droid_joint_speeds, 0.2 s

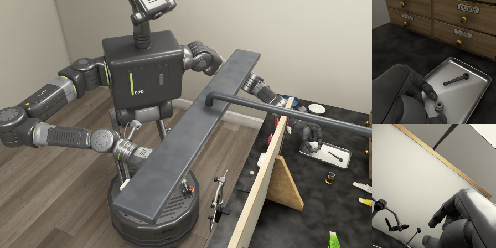R joints 96 49 -86 109 -136 21 -133, 593 -49 953, 43 48 -77, 57 52 64, 5, tips 15 32 125, 16 61 126, 7 44 75, -10 40 66, -22 39 59. L joints 1 56 12 112 12 -83 118, 463 570 771, 60 6 -80, 11 -99 0, 14, tips 16 -27 124, 15 -69 125, 7 -44 69, -10 -41 63, -22 -40 56. Torso joints 172. Camera 1148 -219 1597, -74 27 -61, 34 94 0

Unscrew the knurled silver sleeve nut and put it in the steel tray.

[0.00, 0.00, 0.00, 0.00, 0.00, 0.00, 0.00, 0.95, 0.000, 0.000, 0.000, 0.000, 0.000, 0.000, 0.000, 0.000, 0.000, 0.000, 0.000, 0.000, 0.000, 0.000, 0.000, 0.00, 0.00, 0.00, 0.00, 0.00, 0.00, 0.00, 0.86, -0.003, -0.005, 0.000, 0.000, -0.006, -0.002, -0.005, 0.001, 0.020, 0.001, 0.000, 0.011, -0.001, 0.005, 0.016, 0.000]
